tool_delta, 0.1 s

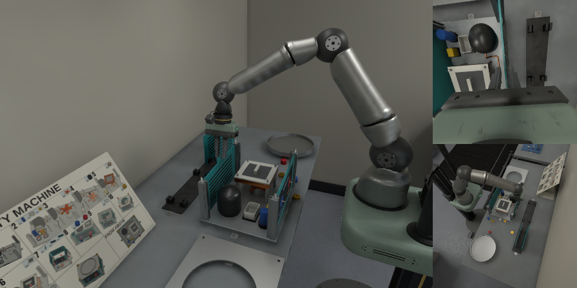R -7 481 882, -9 98 -19, -91 0 42, 16. Base. Camera 671, -2 44 90, 100 5 0

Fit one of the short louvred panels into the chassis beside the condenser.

R501500497500500500500
